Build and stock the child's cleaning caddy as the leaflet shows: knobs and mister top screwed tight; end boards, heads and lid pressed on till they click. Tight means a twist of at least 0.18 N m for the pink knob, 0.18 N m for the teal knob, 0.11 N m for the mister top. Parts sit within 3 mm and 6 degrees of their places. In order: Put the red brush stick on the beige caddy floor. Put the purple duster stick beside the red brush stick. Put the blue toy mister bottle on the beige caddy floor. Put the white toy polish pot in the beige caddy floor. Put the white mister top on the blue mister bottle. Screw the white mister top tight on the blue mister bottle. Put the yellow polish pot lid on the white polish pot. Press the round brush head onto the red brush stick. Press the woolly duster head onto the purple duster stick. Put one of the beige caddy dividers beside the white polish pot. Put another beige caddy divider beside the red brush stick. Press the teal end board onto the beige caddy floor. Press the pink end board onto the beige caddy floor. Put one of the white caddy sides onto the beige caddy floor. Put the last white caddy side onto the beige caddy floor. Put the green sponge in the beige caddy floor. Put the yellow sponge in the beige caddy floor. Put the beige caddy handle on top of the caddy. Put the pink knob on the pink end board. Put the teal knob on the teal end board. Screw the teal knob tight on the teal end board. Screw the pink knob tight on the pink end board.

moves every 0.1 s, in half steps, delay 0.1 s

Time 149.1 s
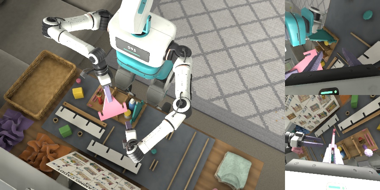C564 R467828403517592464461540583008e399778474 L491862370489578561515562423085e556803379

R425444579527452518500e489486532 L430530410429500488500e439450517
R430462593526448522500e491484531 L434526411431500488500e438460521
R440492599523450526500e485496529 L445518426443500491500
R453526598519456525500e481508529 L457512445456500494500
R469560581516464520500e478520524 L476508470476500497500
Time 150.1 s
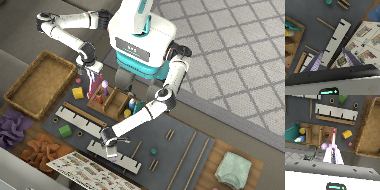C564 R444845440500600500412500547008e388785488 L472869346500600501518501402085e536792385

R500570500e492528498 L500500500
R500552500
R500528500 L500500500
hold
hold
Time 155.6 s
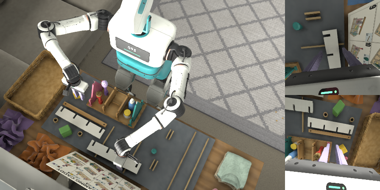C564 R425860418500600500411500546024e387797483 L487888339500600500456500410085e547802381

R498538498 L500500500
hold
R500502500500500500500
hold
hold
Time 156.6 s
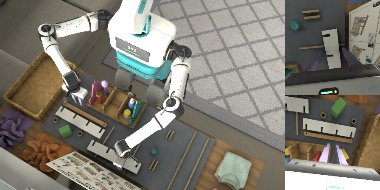C564 R423869416500600500411500546024e387800482 L487892339500600501456501410085e546803381

L500512500
hold
hold
L500500500500500500462
hold
hold
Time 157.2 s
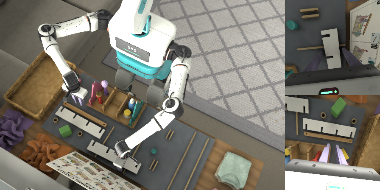C564 R423869417500600500411500546024e387800482 L487894339500600500456500410085e546805381

hold
hold
hold
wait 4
L501486506495504503500
R502498500500502500516 L501468513491508504500
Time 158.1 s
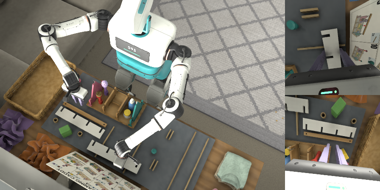C564 R423869416500600500411500546024e387800482 L487894339500600500455500410059e546805381

R516486502503516505500 L502452527483518511500
R531476501506532510500 L503444540478526516500
R541472501509544512500 L505436550475532519500
R547470500513554513500 L502430562472538522500e600446519
R552466497515560514500 L501426570471542528500e609458527
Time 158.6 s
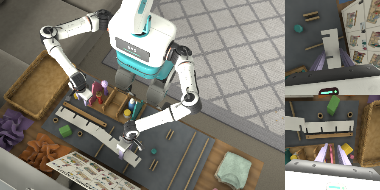C564 R430864417493600507427491568040e391796476 L488879349484597480438475425059e564792381

R555466494517562514500 L501424576472544533500
R555468492520564511500 L501426578476544535500
R554470490521564507500e563476449 L499430578479542536500
R553472485520564504500e566468455 L498440571482536533500
R552472481520564502500e560484460 L500458553488528526500
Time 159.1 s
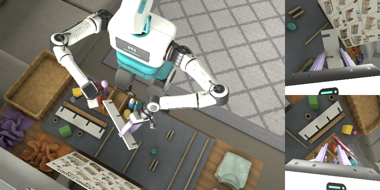C564 R445855415494595530481469593040e407789459 L488859369445578472431438464059e596789391

R550474477520564501500 L499478533494518517500
R549476472521564497500 L499492514498508508500
R548476468522564495500
R545478463520564492500
R545478457519564490500
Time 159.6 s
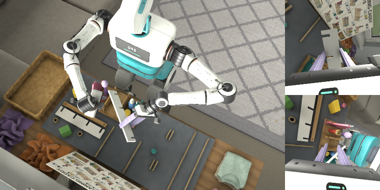C564 R459848407520587546536450579040e422790449 L488854376434570475434429475059e607794396

R544478453517564488500
R541480446514564485500
R538484443512562484500
R531486445510556484500
R520494455507542487500
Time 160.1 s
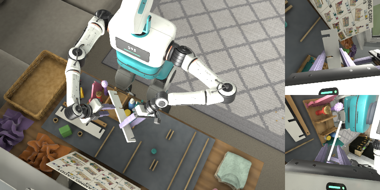C564 R471842393557575535564434538040e429797444 L488854376434570475434429475059e607794396

R517504471502528490500
R523518491501514496500
R521522505
R513514505
hold
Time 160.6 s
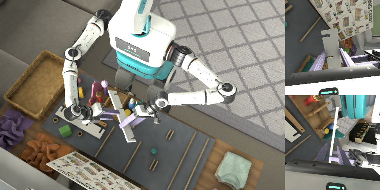C564 R476845388566571526566429525040e424800446 L488854376434571475434429475059e607794396

hold
hold
hold
R513514505498500500500
R528530511
R532534511498500502500e487504505
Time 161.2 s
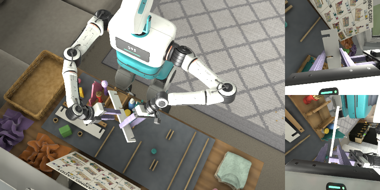C564 R478847389566571525566429525040e422801446 L488854376434571475434429475059e607794396

R530532511e491502502
R526530510
R523526509
R513514505
R505506503
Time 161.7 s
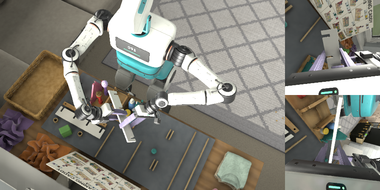C564 R486855392566571525567430526040e420803447 L488854376434571475434429475059e607794396

hold
R500500500500500500460
hold
hold
hold
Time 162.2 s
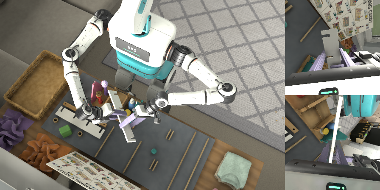C564 R486856392566571524567430526017e420803447 L488854376434571475434429475059e607794396

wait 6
L500500500500500500526
hold
hold
hold
hold
hold
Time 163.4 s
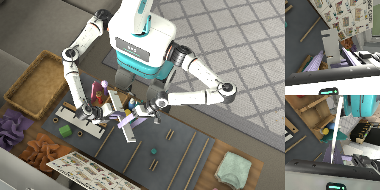C564 R486856392566571524567430526009e420803447 L488854376434570475434429475085e607794396

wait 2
L517482506
L534466512
L537470510501502496500
L533488497504502491500
L545518471510500476500
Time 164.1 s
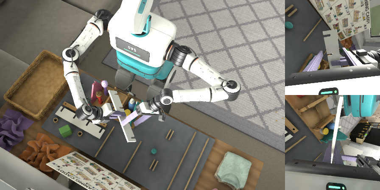C564 R486856392566571524566430526009e420803447 L493849377434571475434429475085e613796401

L567544450516498458500e476474486
L582556439520500447500
R499496504500498502500 L589556434522500441500
R496476528495488511500 L591554433522500441500
R493454556489476522500 L586548438519500445500e431486460
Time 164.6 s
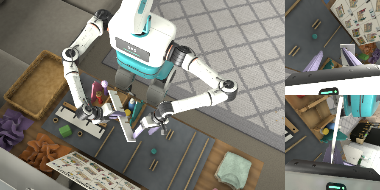C564 R486856392565572525567430526009e420803447 L513860364467594488412465467085e606790396

R492438578483466529500 L566540455514500458500
R489436594479460536500 L541530472508500473500
R487444602473458537500 L520516484503498486500
R487458602471456537500e492408554
R488484598470456534500
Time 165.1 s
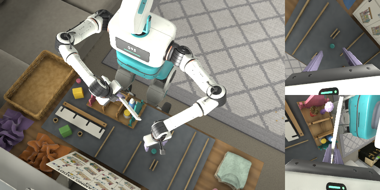C564 R484841414533591524570459559009e415780457 L528869353499600501406500465085e593789389

R489514592469458530500
R493550574472466522500 L500502500
R496578552480474514500
R499600533488484508500
R500608518493492505500e508522475
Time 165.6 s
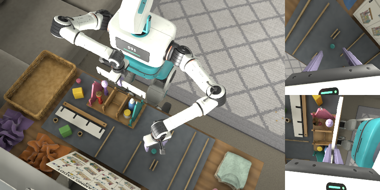C564 R481849436503600503550496587009e413768466 L528869353500600500406500465085e593789389

R500590510496496501500e512522474
R499564504e506520481
R500534502
hold
hold
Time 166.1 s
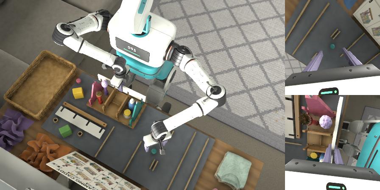C564 R481870439501600500546500589009e415773461 L528869353500600500407500465085e593789389

hold
hold
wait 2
R496508491
R491520484500500502500
R494530490
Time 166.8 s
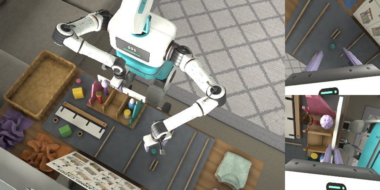C564 R481872438501600500547500589009e415774461 L528869353500600500407500464085e593789389

R498534498
R500530500
R500526500500500500500
R500520500
R500514500
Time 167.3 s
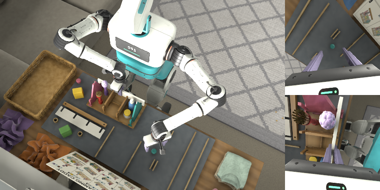C564 R480880437500600500547500589009e416778457 L528869353500600500407500464085e593789389

hold
hold
hold
R500506498
R500514498
R500522498
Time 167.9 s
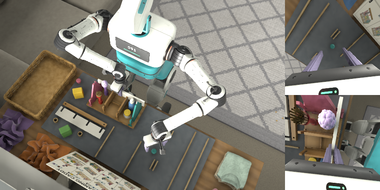C564 R480882437500600500546500589009e417779456 L528869353500600500407500465085e593789389

R500526498
R500524498
R500518498
R500510498
hold
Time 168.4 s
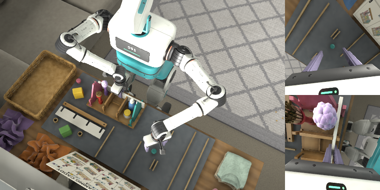C564 R480888437500600500546500589009e418782454 L528869353500600500407500465085e593789389

hold
R500502498500500500515
hold
hold
hold
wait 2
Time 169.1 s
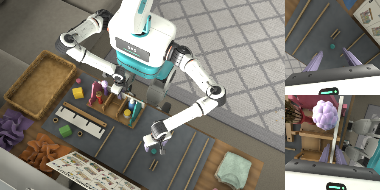C564 R480888437500600499546500589023e417783454 L528869353500600500407500464085e593789389

R500500502
hold
hold
R500474500
R498444498
R492422492
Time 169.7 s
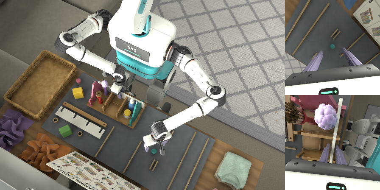C564 R480884437500600500546500589024e417782455 L528869353500600500407500464085e593789389

R483412484e481458537
R466410461
R445418442502502500505
R426436430
R413452425
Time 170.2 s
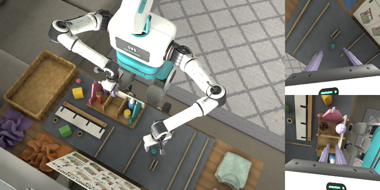C564 R472863429500600500547500588024e410773465 L528869353500600500407500464085e593789389

R402472426500500502497
R392488432
R384502441500502502500e474520517
R382516451e476522515
R382530461
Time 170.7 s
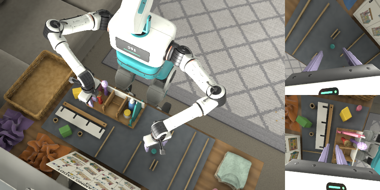C564 R441856408501600500548499588026e401778470 L528869353500600500407500465085e593789389

R384544469
R388560481
R398574487
R419590494500502502500
R443596497
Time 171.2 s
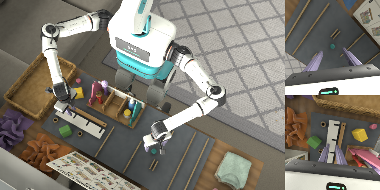C564 R413869403501600501548499588026e394790474 L528869353500600500407500465085e593789389

R469586499e495536495
R490566500
R498536498
R500510498
hold
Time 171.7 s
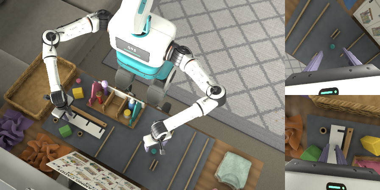C564 R405889402500600501549499587026e393799472 L528869353500600500407500464085e593789389

hold
hold
R506510512
R510518521
R507522516498500500500
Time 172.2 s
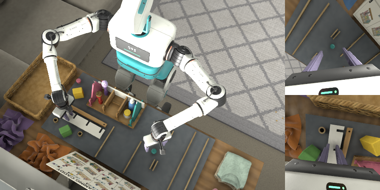C564 R406891404500600500549500587026e392799473 L528869353500600500407500464085e593789389

R503520505
R502512500
R498504498
R494504488
R490504479
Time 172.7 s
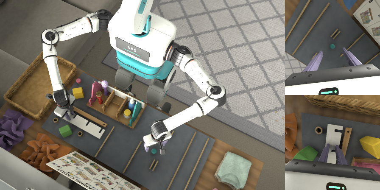C564 R407893405500600500549500587026e391800474 L528869353500600500407500465085e593789389

hold
R499504496500500500540
R498496500500500500540
R498488500500500500540
R500480498500500500540
